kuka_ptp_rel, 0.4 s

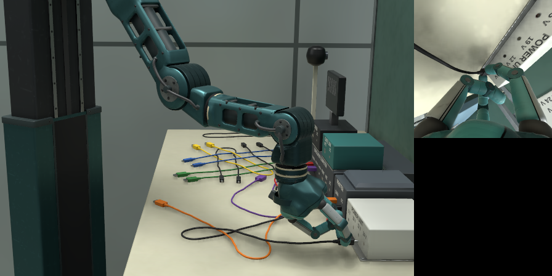R joints 7 31 56 0 -86 -40, 626 -10 33, 56 34 -75, 63 41 66, 20, tips 0 29 104, 12 7 150, -11 7 150. Torso joints 791. Base. Camera 953 -1044 480, -50 83 -23, 86 52 1

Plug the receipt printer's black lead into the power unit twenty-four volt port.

PTP_REL {A1 -0.91, A2 2.39, A3 -5.12, A4 -0.03, A5 2.74, A6 0.90}
GRIP(5.3)
